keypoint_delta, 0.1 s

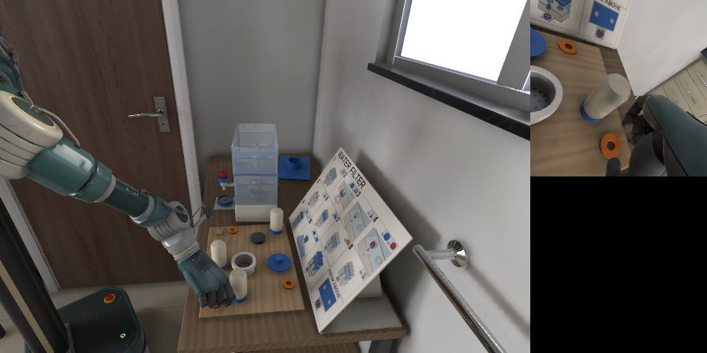R -120 603 480, 0 100 0, 81 0 -58, 28, tips 16 17 106, 16 76 108, 6 43 74, -10 40 66, -21 39 60. Base. Camera 628, 0 49 87, 100 0 0

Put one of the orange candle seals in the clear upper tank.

R500502501505500496497500502t500500500i500500500m500500499l500500499 B500500500
